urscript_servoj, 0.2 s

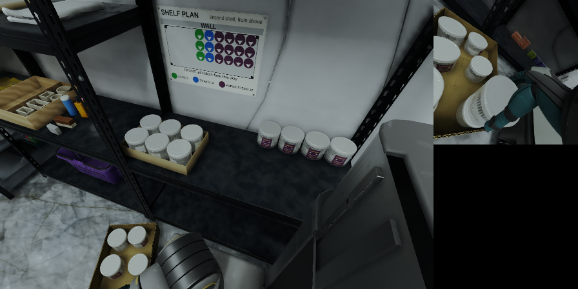R joints -54 98 -23 71 8 44 143, 359 101 195, 0 0 -100, -17 -98 0, 81, tips 13 -11 102, 18 91 102, 3 88 105. Torso joints 206. Base. Head -69 45. Camera -32 83 1181, 25 -66 -71, -94 -35 0
servoj([-0.9378, 1.7119, -0.4008, 1.2475, 0.1415, 0.7627, 2.4909])
rq_move(0)
set_thumb([0.013, -0.011, 0.102])
set_index([0.018, 0.091, 0.102])
set_middle([0.003, 0.088, 0.105])
set_torso([0.206])
set_base([0.000, 0.000, 0.0000])
set_head([-1.2115, 0.7854])

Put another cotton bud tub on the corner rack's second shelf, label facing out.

servoj([-0.9771, 1.5146, -0.4161, 1.4717, 0.1341, 0.7415, 2.4481])
rq_move(25)
set_thumb([0.013, 0.003, 0.105])
set_index([0.017, 0.086, 0.104])
set_middle([0.003, 0.081, 0.106])
set_head([-1.2100, 0.7855])
